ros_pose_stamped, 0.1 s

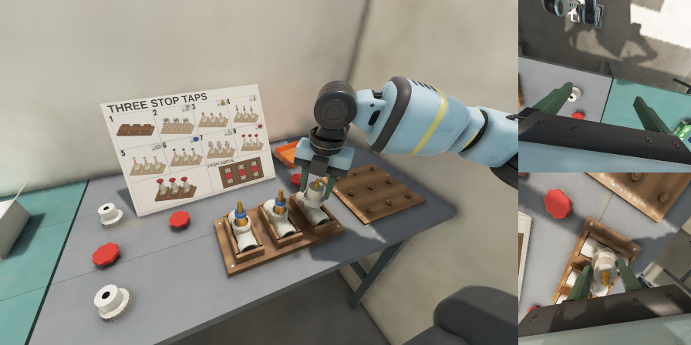R 504 -294 905, 0 0 -100, -74 -67 0, 46. L 349 260 995, 0 0 -100, 0 100 0, 110. Base. Camera 217 -32 1248, 73 -29 -62, -37 -93 0
right_pose: {position: {x: 0.5044, y: -0.2942, z: 0.9047}, orientation: {x: -0.913, y: 0.407, z: 0.001, w: 0.001}}
right_gripper: {position: 0.0461}
left_pose: {position: {x: 0.3488, y: 0.2602, z: 0.9949}, orientation: {x: 0.000, y: -1.000, z: 0.000, w: 0.000}}
left_gripper: {position: 0.1100}
base: {forward: 0.0000, left: 0.0000, turn_left: 0.000}

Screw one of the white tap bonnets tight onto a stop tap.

right_pose: {position: {x: 0.5041, y: -0.2944, z: 0.9058}, orientation: {x: -0.983, y: 0.186, z: -0.001, w: 0.001}}
left_pose: {position: {x: 0.3488, y: 0.2602, z: 0.9953}, orientation: {x: 0.000, y: -1.000, z: 0.000, w: 0.000}}
base: {forward: 0.0002, left: -0.0002, turn_left: 0.000}
